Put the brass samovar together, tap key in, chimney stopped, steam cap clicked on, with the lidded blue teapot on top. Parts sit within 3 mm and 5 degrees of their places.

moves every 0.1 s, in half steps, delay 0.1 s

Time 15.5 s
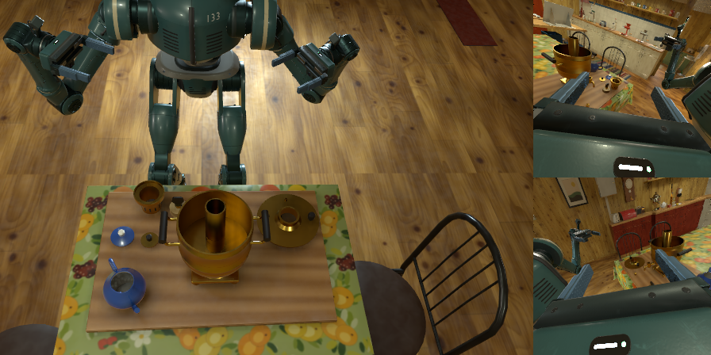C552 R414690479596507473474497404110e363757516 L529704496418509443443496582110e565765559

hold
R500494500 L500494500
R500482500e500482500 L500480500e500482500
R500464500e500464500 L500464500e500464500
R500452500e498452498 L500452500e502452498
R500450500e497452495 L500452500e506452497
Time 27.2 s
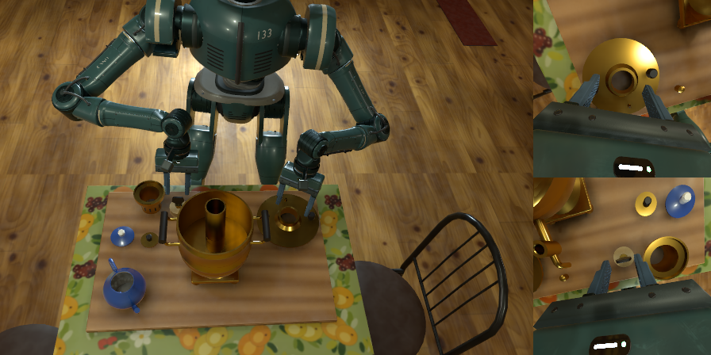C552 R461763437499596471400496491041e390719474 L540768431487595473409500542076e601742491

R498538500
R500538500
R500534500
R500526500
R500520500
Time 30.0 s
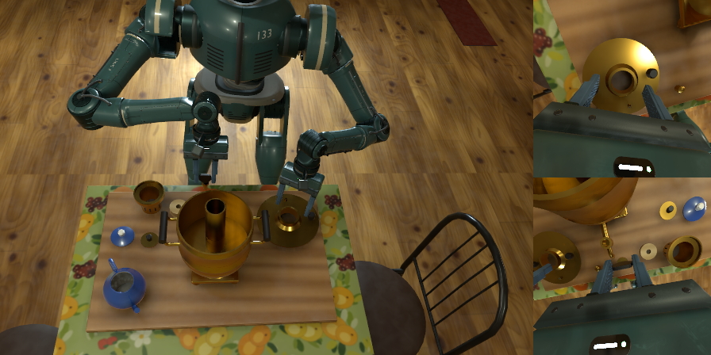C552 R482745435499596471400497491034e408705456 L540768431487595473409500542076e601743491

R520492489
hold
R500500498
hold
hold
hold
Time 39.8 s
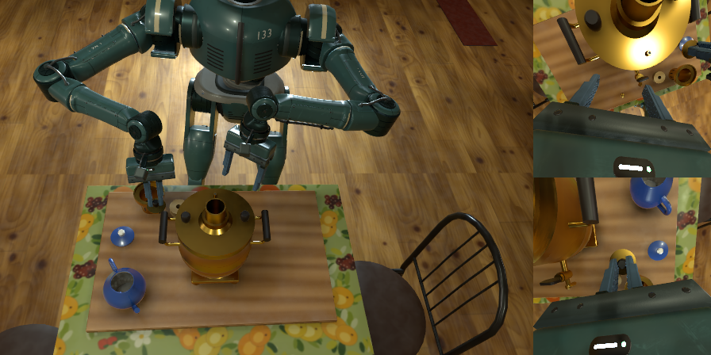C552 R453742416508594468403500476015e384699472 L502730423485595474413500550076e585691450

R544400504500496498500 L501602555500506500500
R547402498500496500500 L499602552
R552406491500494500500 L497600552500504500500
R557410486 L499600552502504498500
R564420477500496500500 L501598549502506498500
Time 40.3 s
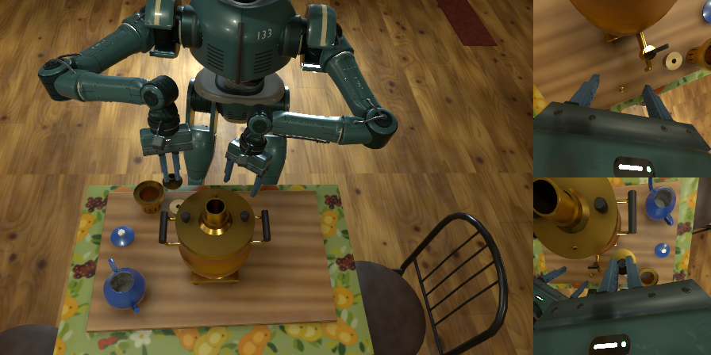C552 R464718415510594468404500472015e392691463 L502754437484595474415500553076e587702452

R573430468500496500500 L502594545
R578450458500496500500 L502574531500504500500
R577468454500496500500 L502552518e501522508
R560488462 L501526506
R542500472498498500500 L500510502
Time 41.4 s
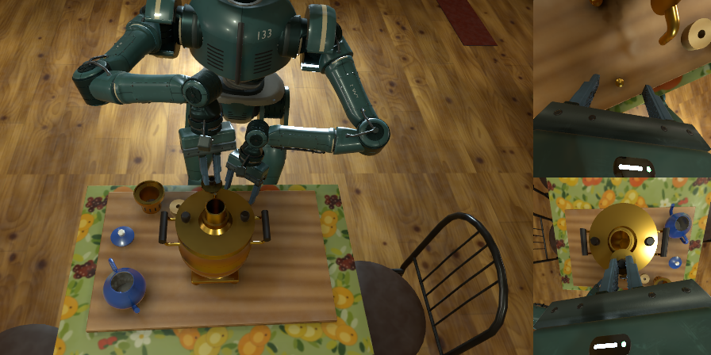C552 R487705403511594468405500468015e418680450 L502774445483596476417500556076e587714456

hold
hold
R504500482 L504510501500500500462
R509504465 L506522501
R512514455498500500500 L504534499
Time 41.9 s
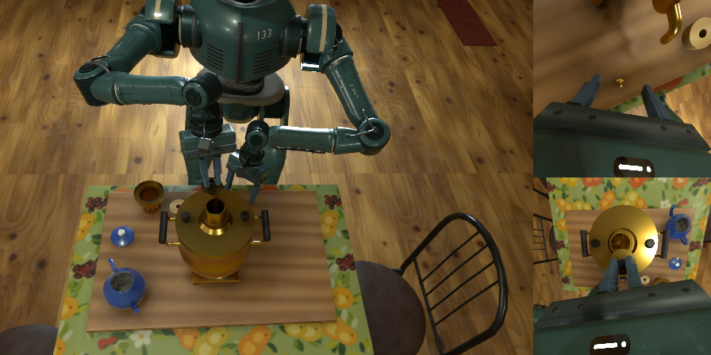C552 R488705401511594469405500468015e419680450 L503775445483596476417500556068e588714456

R512520457 L502538498
R508524473498500502500 L500534500
R504522488 L500524500
R500522498 L500514500
R500522500
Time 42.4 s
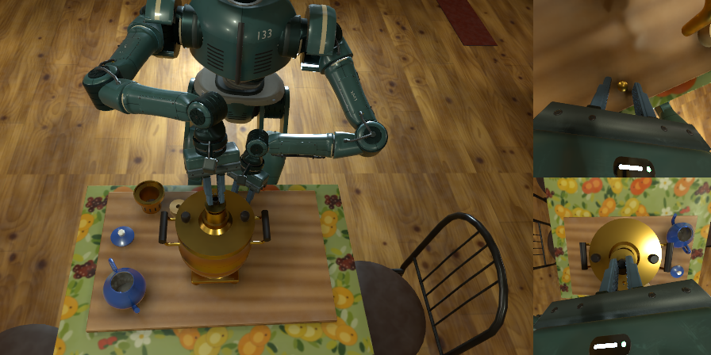C552 R490710394510594467405499468015e424681449 L503783445483596476417500556038e588718458

L500500500
hold
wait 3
R500502500500500500540 L500500500500500500462
R500500500500500500540
R500498500502500500540
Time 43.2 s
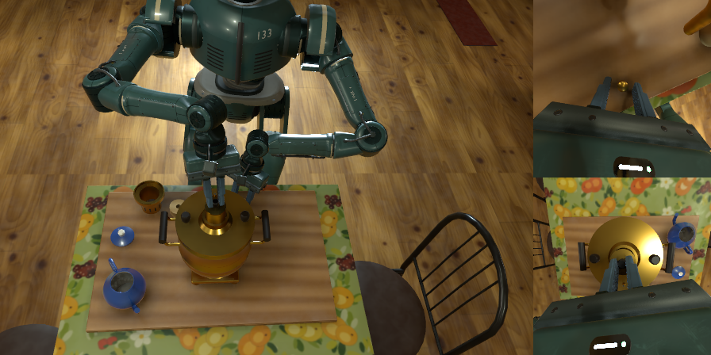C552 R490712394510594467405499468017e423683449 L503783445483595476417500556036e588719458

R500496500500500500540
R500498500500500500540
R500496500500500500540
R500482500500500500540
R498466502500500500540
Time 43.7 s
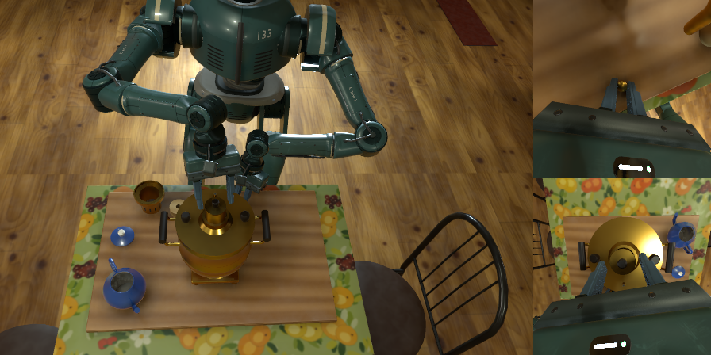C552 R490712394510594467405499468062e423682449 L503783445483595476417500556017e588719458

R490464511500502500535
R481478522 L500496500
R462504539502506500500 L500482500
R448532557502508498500 L498462498
R438550568502508500500 L497434490500496500500
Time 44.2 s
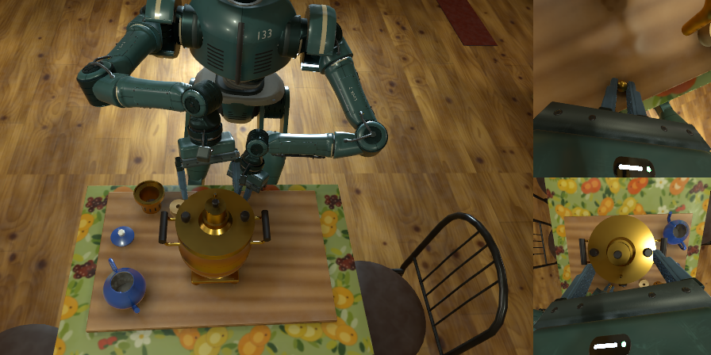C552 R485707400509594467404499471106e415682451 L503781445483595476417500556017e588717457

R436558570502508500500 L495412481e497452479
R434564572502510500500 L494400473500496500500e493442477
R434566570502510500500 L490396468500494500500
R434566568504510501500 L489396466500494500500
R435570564504510501500 L489396464500494500500
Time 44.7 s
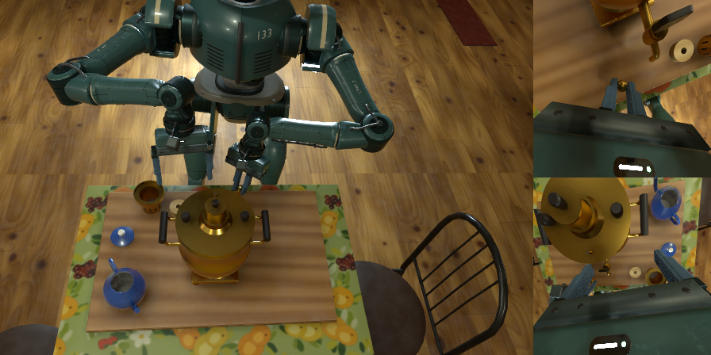C552 R469721416507594467402500478106e397690460 L502759440484595475415500553017e587706453

R434574557502510500500 L487398462500496500500
R434578553502510500500 L483398459500496500500
R435582550504508501500 L478400457500494500500
R437586546504508501500 L474404452500494500500
R444586539502510500500 L467420447500496500500
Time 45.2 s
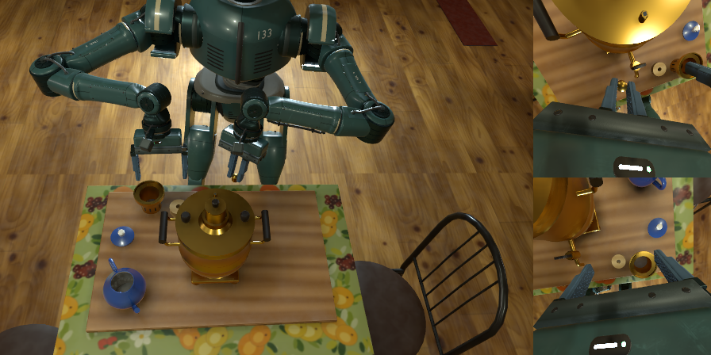C552 R450743433504595469401500487106e378700481 L497730428486596474412500548017e579690448

R451586532502510500500 L464440442500496500500
R467570520e481508538 L469470449500496500500
R482550512500504500500 L477494461
R494526503 L487504476498498502500
hold
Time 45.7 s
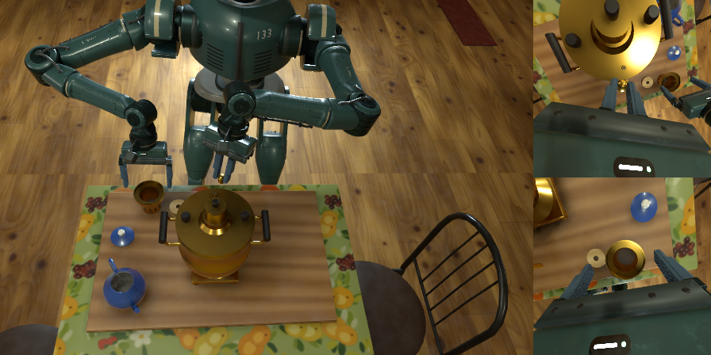C552 R441760439502595470400500493106e373703489 L490720416487596474411500545017e570685445

hold
hold
hold
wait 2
L496504487
L489508474
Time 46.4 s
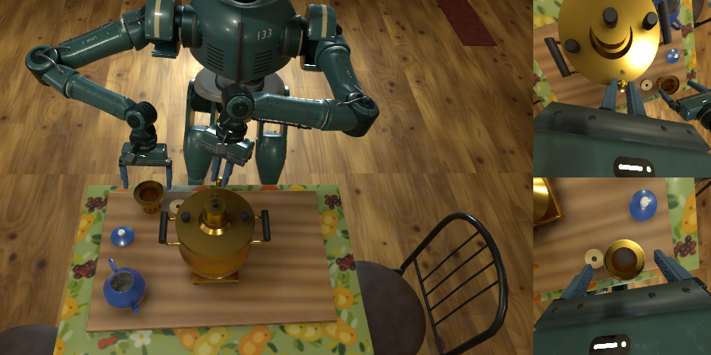C552 R441761439502595470400500494106e373703490 L489720415486595473411500545017e569685445

L487512476502500502500
L490516484
L497520492
L501520496
L500520500
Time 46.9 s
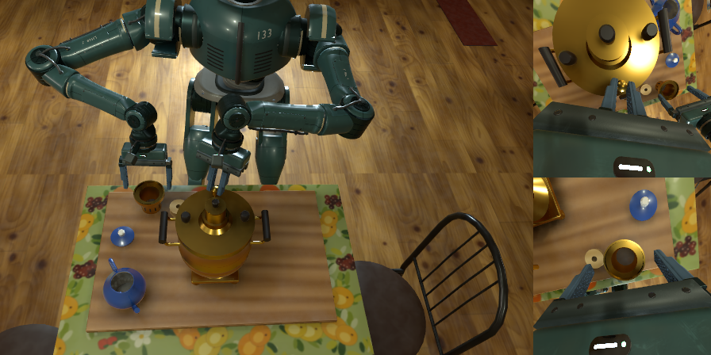C552 R441761439502595470400500494106e373703490 L487724410486596474411499545017e567688445

L500518500
L500512500
hold
hold
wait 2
L500504500502500498510
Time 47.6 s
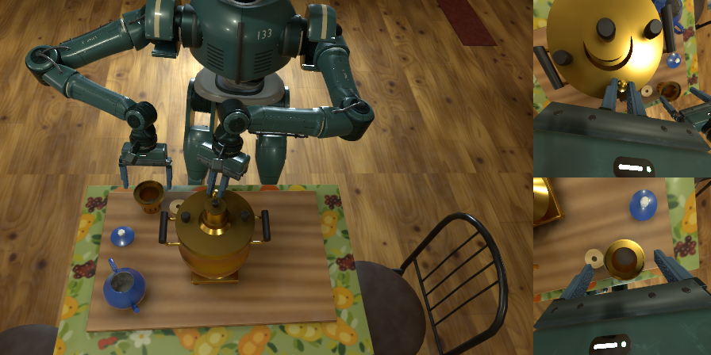C552 R441761439502595470400500494106e373703490 L487726410485595474411499545017e567689445

L500500500
L500500500500500500500
hold
L502498500
L500496500
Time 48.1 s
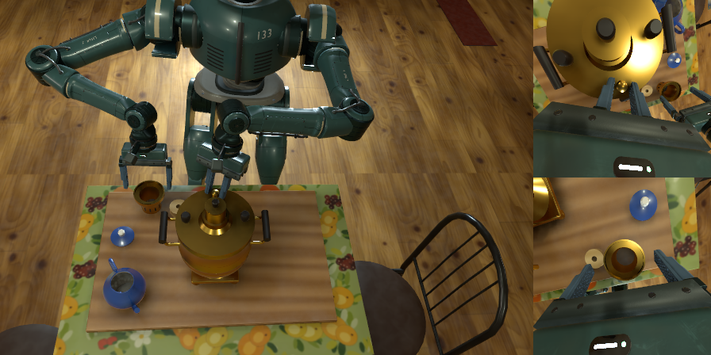C552 R441761439502595470400500494106e373703490 L487726410486595474411499545027e567689445

L500488502
L502482502
L503482505
L505484507
hold
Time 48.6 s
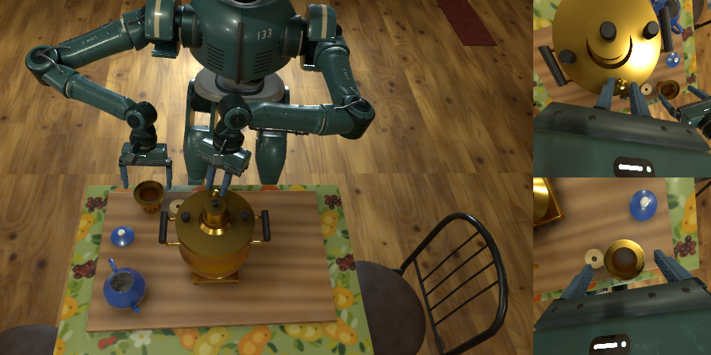C552 R441761439502595470400500494106e373703490 L488723411486595474411499545027e567687445

hold
hold
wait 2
L500500500500500500473
hold
hold
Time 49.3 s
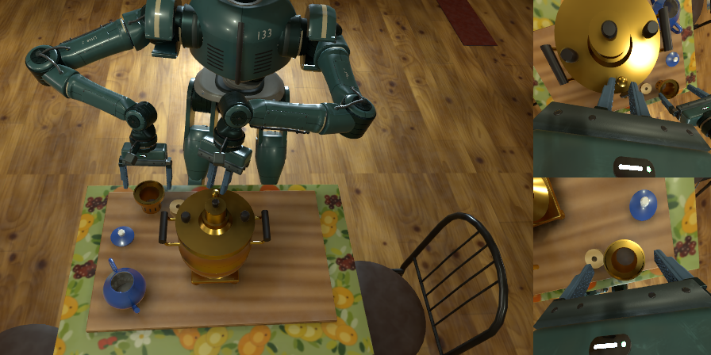C552 R441761439502595470400500494106e373703490 L488722411486595474411499545020e568687445

hold
hold
hold
L500506500
L500516500
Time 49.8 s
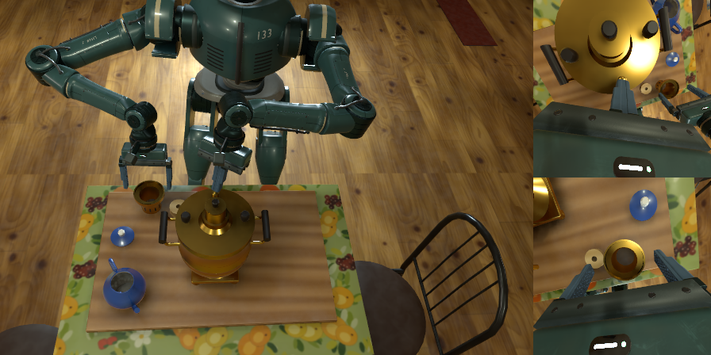C552 R441761439502595470400500494106e373703490 L488722411486595474411499545000e568687445

L500526500
L500528500
L500532500
L500532500
L500526500
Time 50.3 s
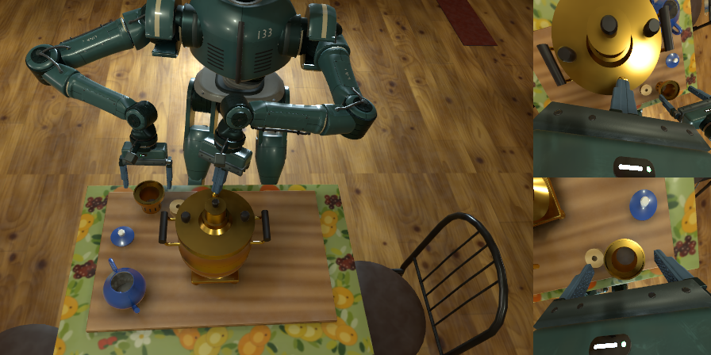C552 R441761439502595470400500494106e373703490 L488724411484595472411498545000e569688445

L500514500
L500504500
L500492500
L500486500
L498486500
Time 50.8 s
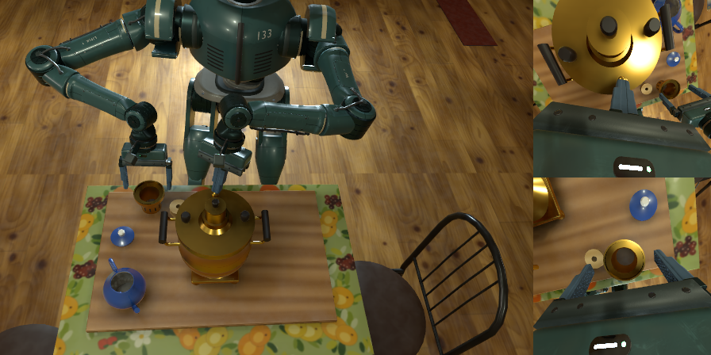C552 R441761439502595470400500494106e373703490 L488723411486595474411499545000e568687445

hold
L500500500
hold
hold
L500500500500500500528
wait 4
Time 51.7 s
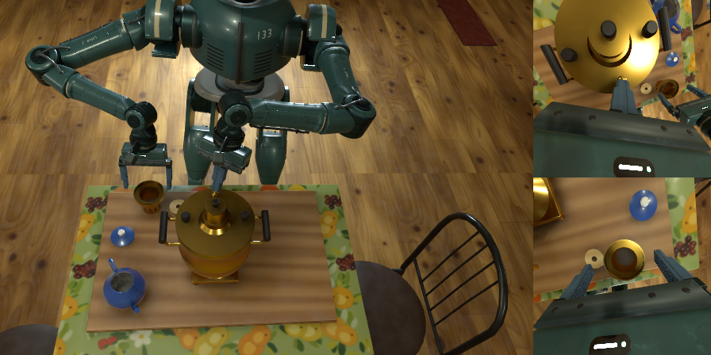C552 R441761439502595470400500494106e373703490 L488722411486595474411499545000e568686445

hold
hold
hold
hold
hold
L498504498
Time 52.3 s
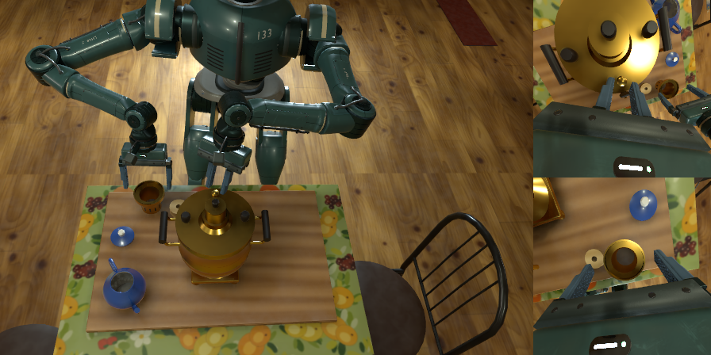C552 R441761439502595470400500494106e373703490 L488722411486595474411499545028e568686445

L497510494
L497516494
L497520495
L498518498
hold
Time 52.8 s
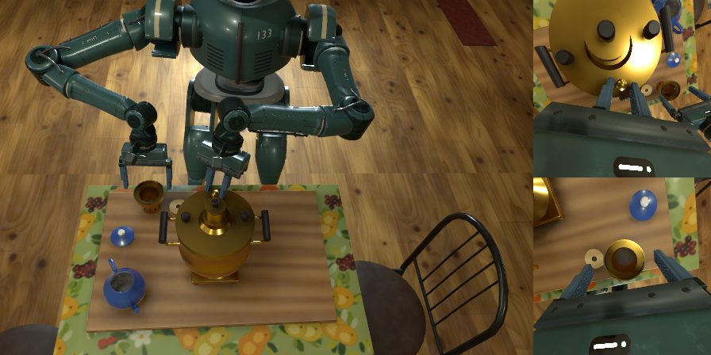C552 R441761439502595470400500494106e373703490 L487726410486595474411499545028e567688445

hold
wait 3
L500500500500500500472
hold
hold
hold
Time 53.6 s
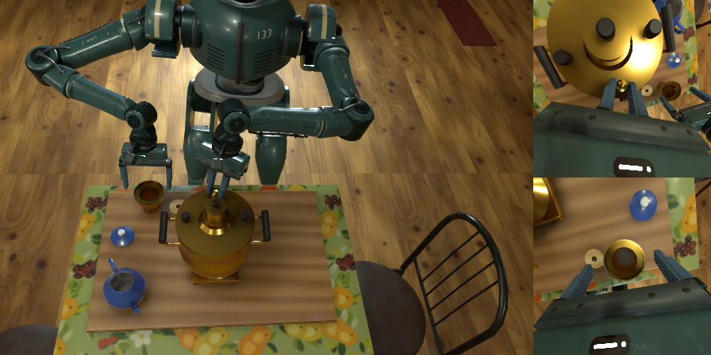C552 R441761439502595470400500494106e373703490 L487726410486595474411499545017e567688445

hold
hold
hold
L500496500
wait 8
R500512502 L500498502
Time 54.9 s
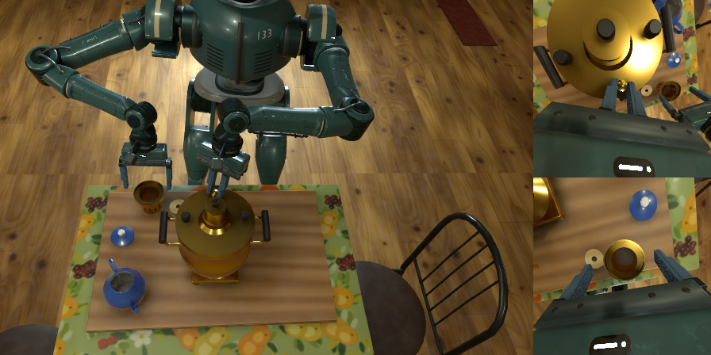C552 R441761439502595470400500494106e373703490 L487726410486595474411499545017e567688445

R498526502 L497498504
R498540500 L497500504
R500548500 L498502502
R500542500 L500502500
R500530500
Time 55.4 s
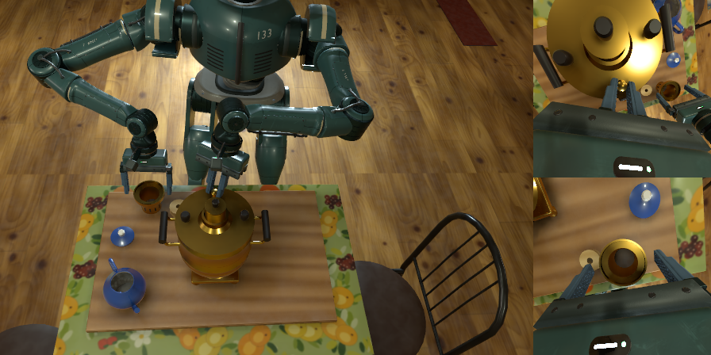C552 R440769439502595470400500494106e373706490 L487726411486595474411499545017e567688445

R500514500
hold
hold
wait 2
R500500500500500502460 L500498500500500500521
R500500500500500502460
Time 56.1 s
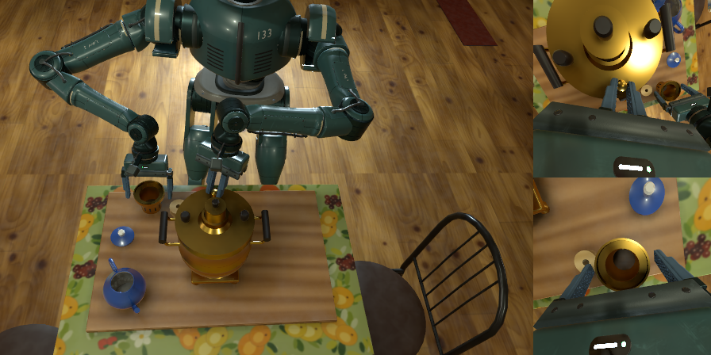C552 R440773439502595470400500494106e374708490 L487726411486595474411499545017e567688445

R500500500500500500460
R500500500500500500460
R500500500500500500460 L500498500
R500500500500500500490 L500494500
R500500500500500500490 L500482500
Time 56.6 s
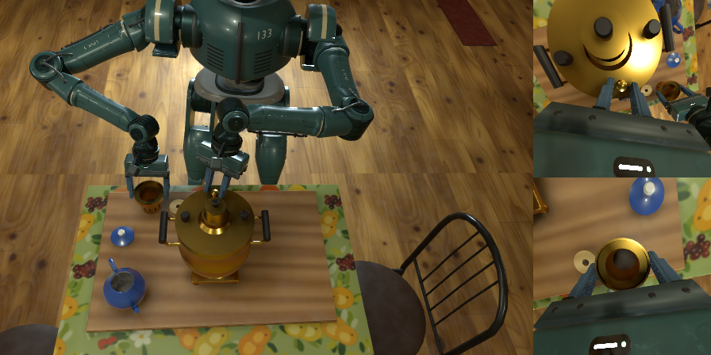C552 R440773439502595470400500494086e374708490 L487726411486595474411499545033e567688445

R500496500500500500490 L502466502
R500482500 L505462511
R500460498 L511470524
R503430492500496500500 L524496546
R506408485500494500500 L535522565498500500500
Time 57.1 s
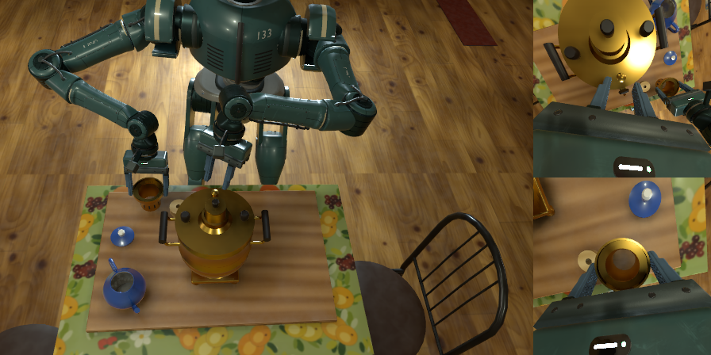C552 R440765438502595470400500493086e373705490 L489719416485595474411499545038e570685445

R515396476500492498500 L542542578496500499500
R526394469500492498500e516464460 L543554583
R533398464500492500500e525464447 L543558581498500500500
R537400463500492500500 L543560581
R541402463500492500500 L544556577498500500500
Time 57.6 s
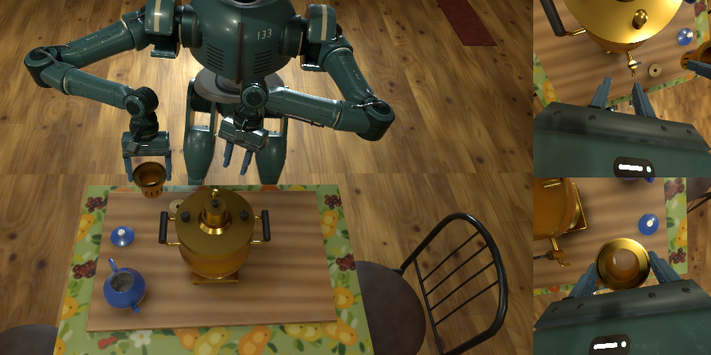C552 R446740431504595470401500486086e376698482 L499731435485594471411500545038e581691448

R544406462500494500500 L541550570
R548408460500494500500 L531540555
R552408459500492500500 L521528539500500500500e517512510
R554410457500492500500 L511514520e509500505
R557414455500492500500
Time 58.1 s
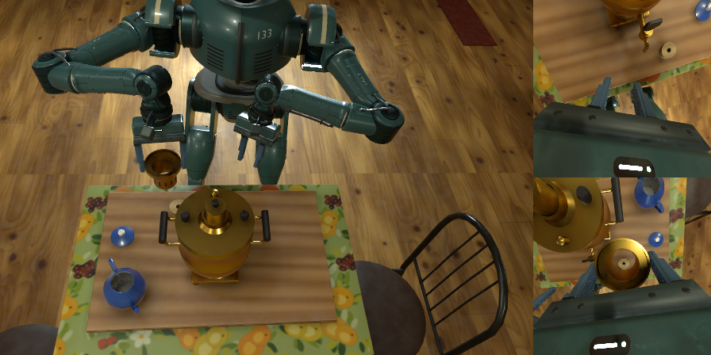C552 R459716420506596471402500479086e389689466 L507741450485594470411500545038e590698453

R561420454498492498500e562442460
R563422452498492498500e563432468
R566426448498492500500e577434468
R570438443500492500500
R573458439498494500500 L500500500
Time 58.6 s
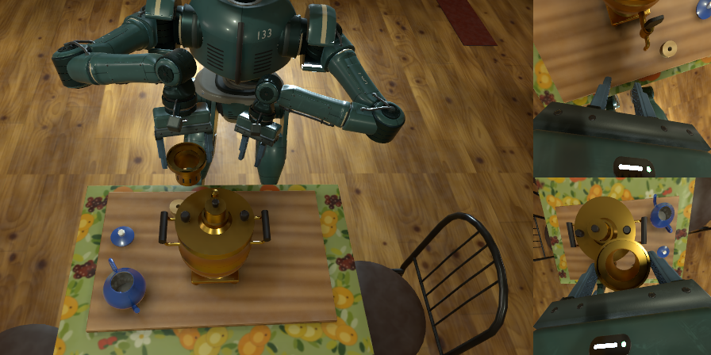C552 R477694406509596472404500472086e412671454 L508741450485594470411500545038e590697453

R571476437498494500500
R555498449498494500500
R535512464
R517514482
hold
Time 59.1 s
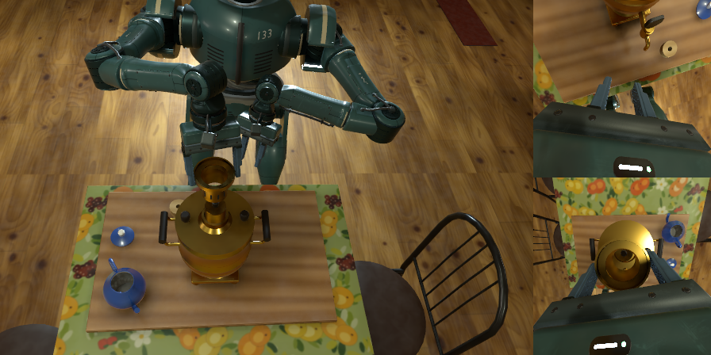C552 R490692395510595472405500468086e427668450 L508741450485594470411500545038e590697453

hold
R498500500
hold
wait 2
R501508494498500500500
R500518486
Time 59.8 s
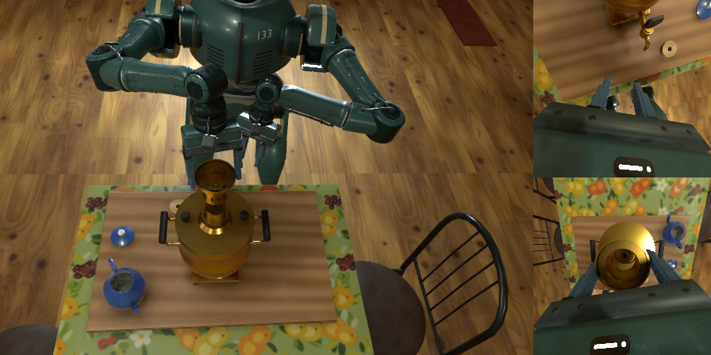C552 R490693394510595471405500468086e428668450 L508741450485594470411500545038e590697453

R500526488498500500500
R501528496
R500528500
R500528500
R500530500
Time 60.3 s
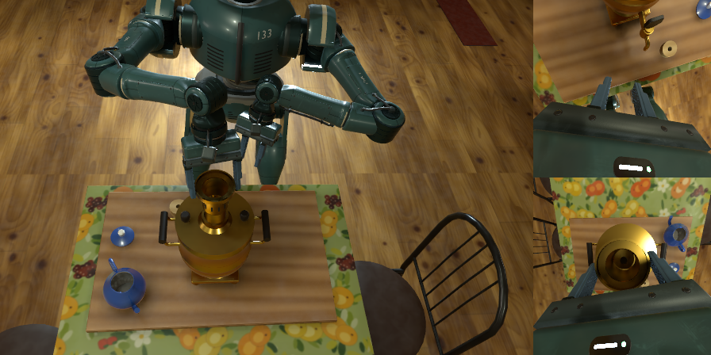C552 R490701393510595470405500468086e426673449 L508741450485594470411500545038e590697453

R500528500
R500528500
R500528500
R500528500500500502500
R500524500
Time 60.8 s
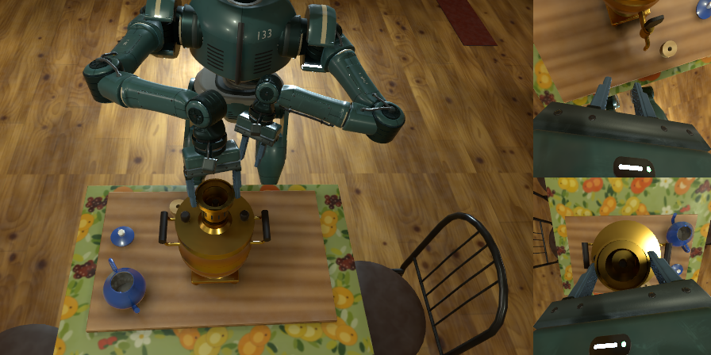C552 R490708393510595470405500468086e425676449 L508741450485594470411500545038e590697453

R500514500
hold
hold
R500502500
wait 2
R500502500500500500524
R500500500
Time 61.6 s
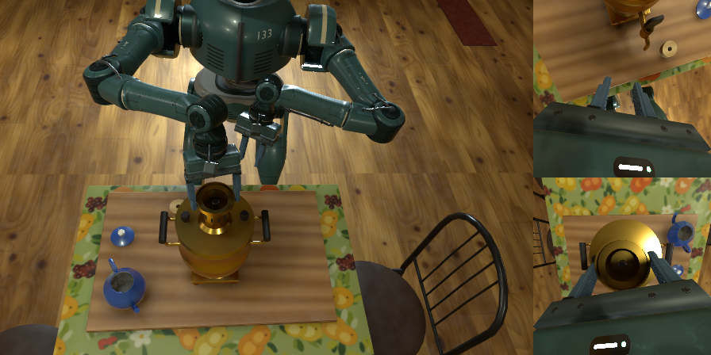C552 R490710393509595470405499468086e424677449 L508741450485594470411500545038e590697453

hold
hold
R500498500
R500494500
R500478500
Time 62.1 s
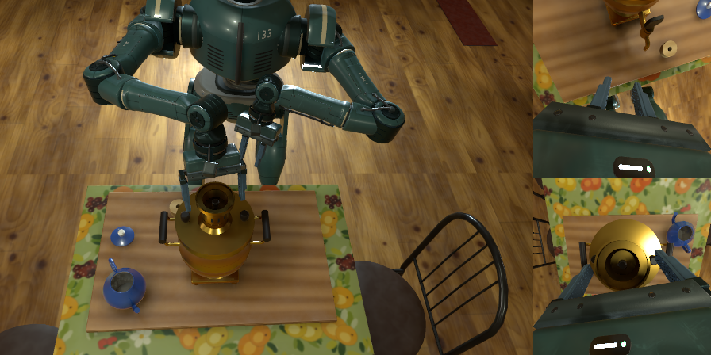C552 R490710393509595470405499468110e424677449 L508741450485594470411500545038e590697453

R498462500
R491448493500502500500
R476444483500506500500
R448456465498512500500
R420474449498514500500
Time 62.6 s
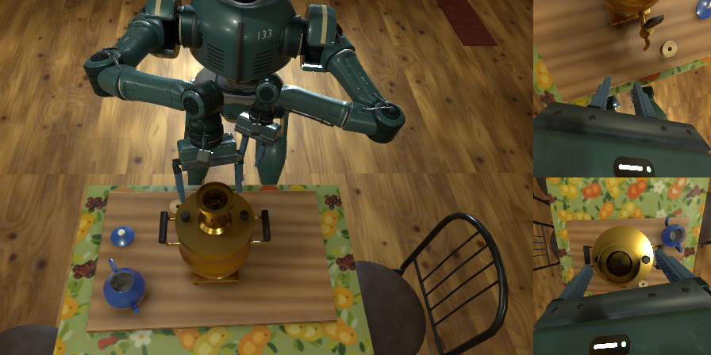C552 R487699390509595470404499471110e426672450 L508741450485594470411500545038e590697453

R404494438498516498500
R403512440498516500500
R403530444498516500500
R408544451498514500500
R409560457498516500500
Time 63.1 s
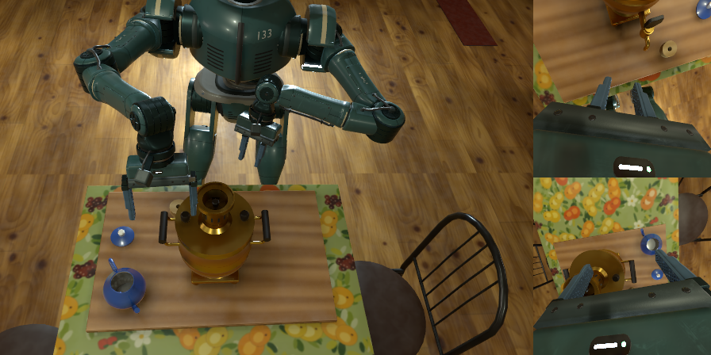C552 R460702373504594467401500486110e418674451 L508741450485594470411500545038e590697453

R416570466496516501500
R427582474496516501500
R436590481498516500500
R447598489498516500500
R456604496498516500500
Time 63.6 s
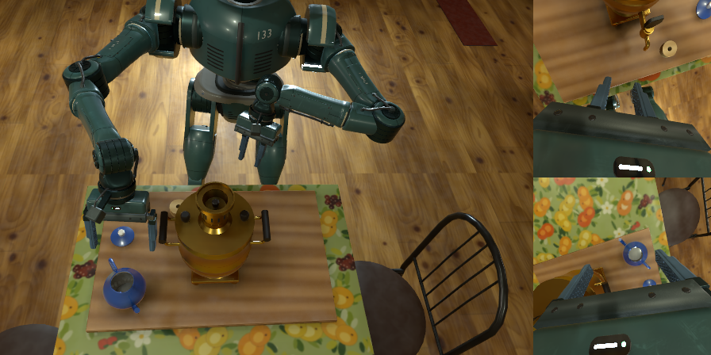C552 R443721367500594465400500499110e411682452 L508741450485594470411500545038e590697453

R469608504498514500500
R477610507498516500500
R484606510496516499500
R492602511498514500500
R497582510498510500500
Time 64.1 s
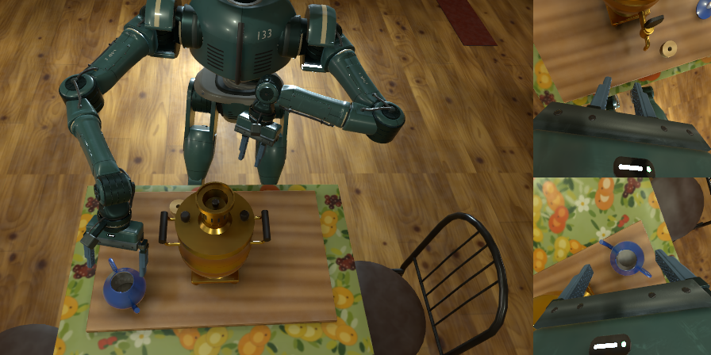C552 R436752369495593463401500514110e405698456 L508741450485594470411500545038e590697453

R501556504498508502500
R500526502
hold
hold
hold
hold
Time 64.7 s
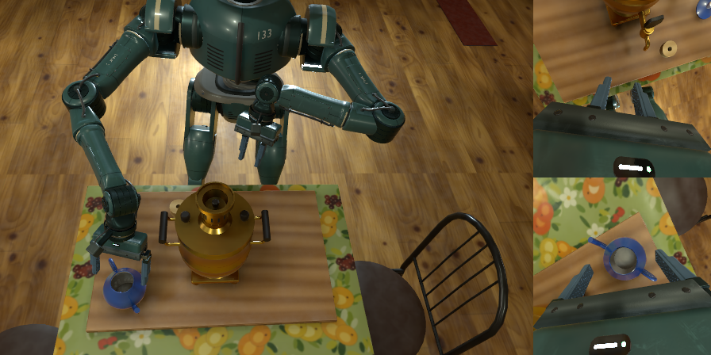C552 R436760370493593463402500518110e405701456 L508741450485594470411500545038e590697453

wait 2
R500514498500498500500
R499528496
R501546496502498500500
R500556498500498500500
R502562500
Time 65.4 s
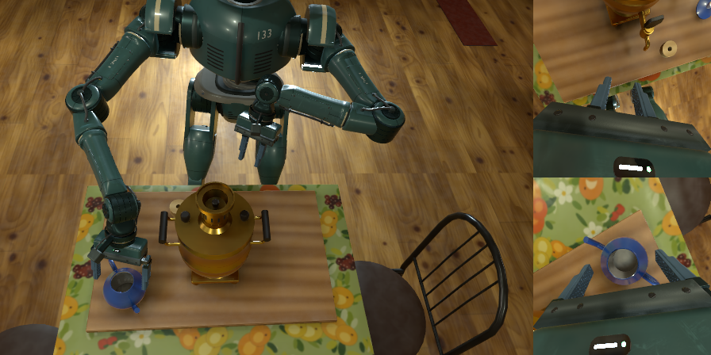C552 R436767369494593463401500517110e407704456 L508741450485594470411500545038e590697453

R498560502
R500546500
R500534500
R500516500
hold
